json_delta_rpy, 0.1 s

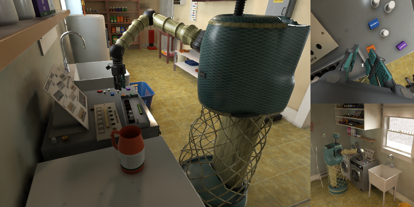R 608 -339 92, 0 0 -100, -73 -68 0, 30. Base. Camera 718 813 573, -26 -84 -47, -96 29 1

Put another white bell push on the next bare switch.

{"arm": {"position": {"x": 1.8, "y": -24.0, "z": -3.3}, "rotation": {"roll": 0.1, "pitch": -0.3, "yaw": -3.4}}}
